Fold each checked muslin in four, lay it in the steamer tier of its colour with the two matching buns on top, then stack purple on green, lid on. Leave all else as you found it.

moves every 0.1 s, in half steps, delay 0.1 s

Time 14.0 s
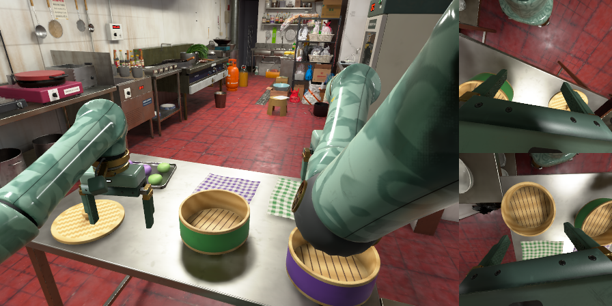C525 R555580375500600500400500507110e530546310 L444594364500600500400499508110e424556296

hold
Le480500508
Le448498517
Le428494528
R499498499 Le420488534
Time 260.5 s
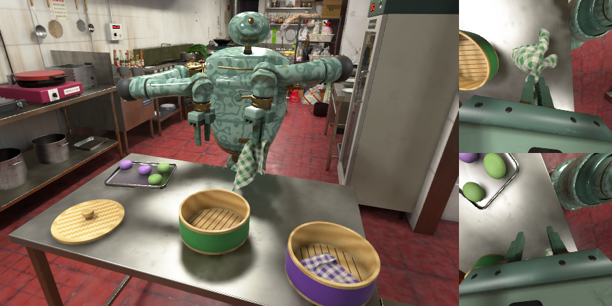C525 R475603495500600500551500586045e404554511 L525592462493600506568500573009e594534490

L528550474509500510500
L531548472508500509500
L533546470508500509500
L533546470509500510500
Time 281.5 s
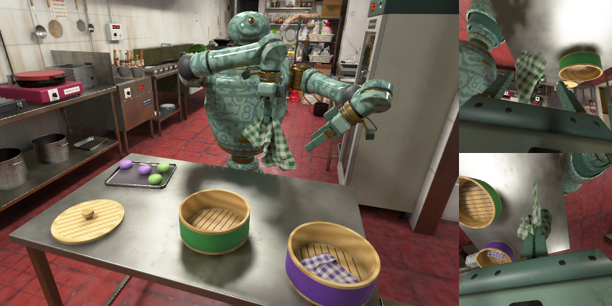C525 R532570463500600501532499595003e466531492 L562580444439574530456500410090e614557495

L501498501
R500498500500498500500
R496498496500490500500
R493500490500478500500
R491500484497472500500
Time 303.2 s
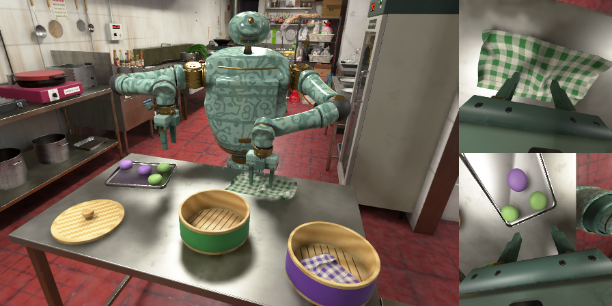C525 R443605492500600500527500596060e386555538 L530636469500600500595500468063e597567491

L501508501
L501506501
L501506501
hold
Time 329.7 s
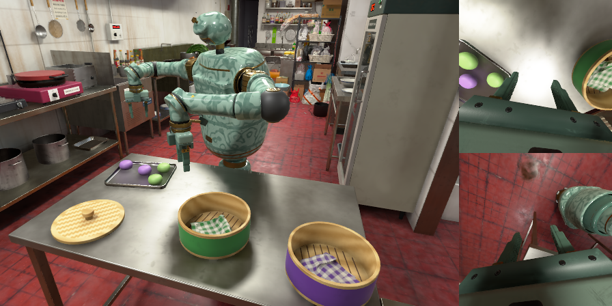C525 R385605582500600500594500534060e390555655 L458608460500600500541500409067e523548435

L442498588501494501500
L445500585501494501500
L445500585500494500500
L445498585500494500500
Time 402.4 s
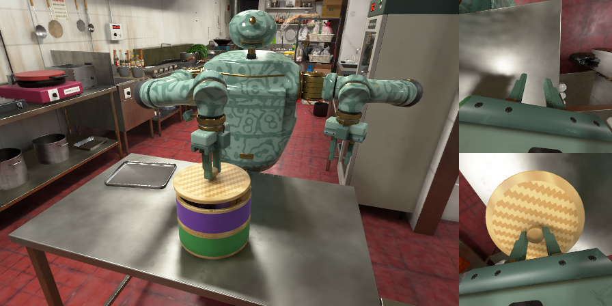C525 R490590406500600500547500589032e438547456 L586594441500600500581500442035e648548478

R501516501
R500516503
R499510501
R497504500500500500526
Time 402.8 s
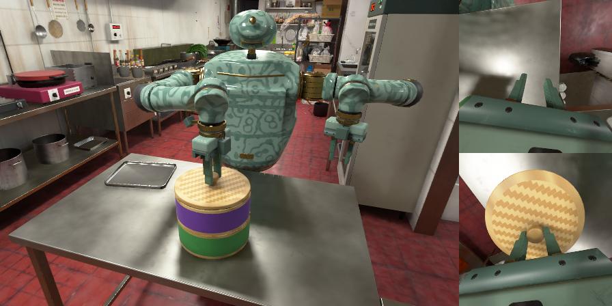C525 R491593406501600500546500589032e438549456 L587594441500600500581500442035e648548478

hold
hold
R501498501
hold
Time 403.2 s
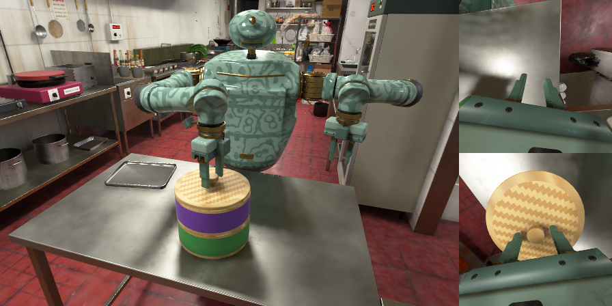C525 R491593406500600500546500589058e438549456 L586594441500600500581500442035e648548478

hold
R499476501
R495452507
R476446527
R452452549
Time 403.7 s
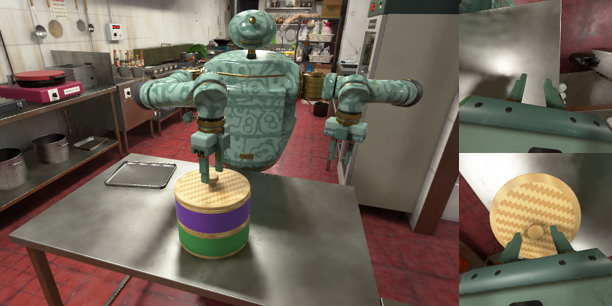C525 R490587407500600500546500589058e435544457 L587594441500600500581500442035e648548478

R432472567
R424490577
R421500580
R421500580
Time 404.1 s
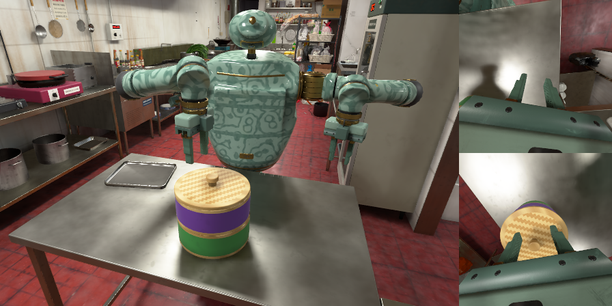C525 R475582421500600499547501589058e416541468 L586594441500600500581500442035e648548478

R421500580
R421500580
R424500580
R427500577
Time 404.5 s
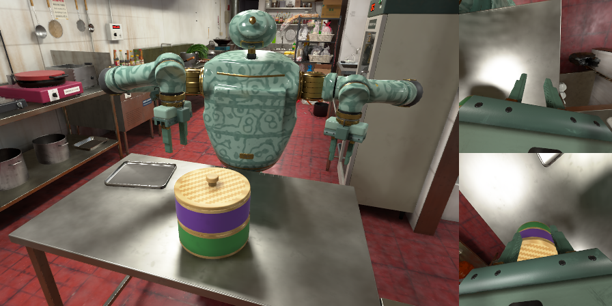C525 R458582438500600499546501589058e399542484 L586594441500600500581500442035e648548479

R439500564
R455500546501500501500
R476500524
R492500510
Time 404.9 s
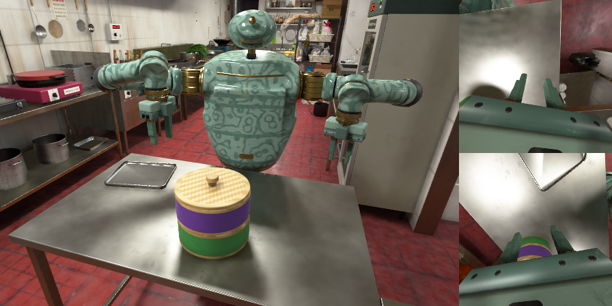C525 R446582450500600499547501588058e391542496 L586594441500600500581500442035e648548478

hold
hold
hold
hold
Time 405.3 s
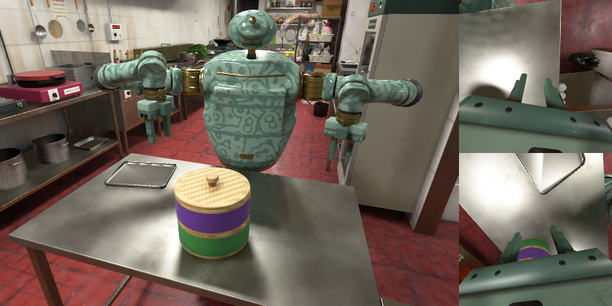C525 R445582450500600500547500589058e391542496 L586594441500600500581500442035e648548478

R500500500
hold
hold
hold
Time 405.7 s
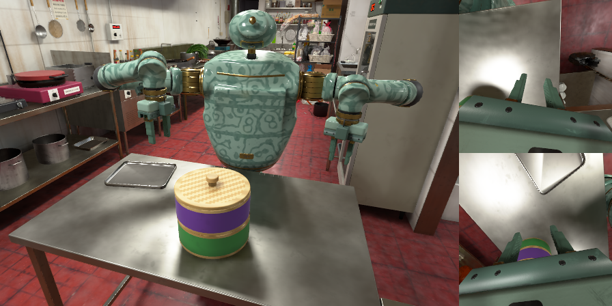C525 R445582450500600500547500588058e391542496 L586594441500600500581500442035e648548478

done
